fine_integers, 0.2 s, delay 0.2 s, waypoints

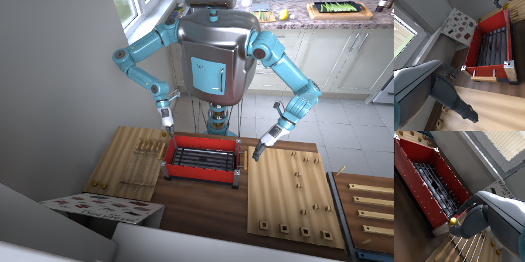R 448 -46 177, 0 0 -100, 77 63 0, 19, tips 15 24 124, 17 72 125, 6 44 64. L 382 401 218, 0 0 -100, -91 42 0, 96, tips 15 13 123, 21 -104 125, 4 -106 125. Base. Camera 908 430 921, -53 -37 -76, -49 87 -8
44798,-4595,17688,13464,28370,-43,1913,1481,2417,12391,1737,7213,12500,639,4447,6416,38195,40123,21783,-16933,26446,0,9600,1482,1268,12278,2124,-10450,12465,362,-10625,12529,0,0,0

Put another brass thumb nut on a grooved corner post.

44798,-4595,20288,13505,28344,-71,2640,1520,1842,12466,1568,7477,12501,639,4356,7301,38189,40157,21704,-16975,26412,-76,9600,1437,1384,12225,2176,-10638,12366,442,-10644,12452,12,-8,-5
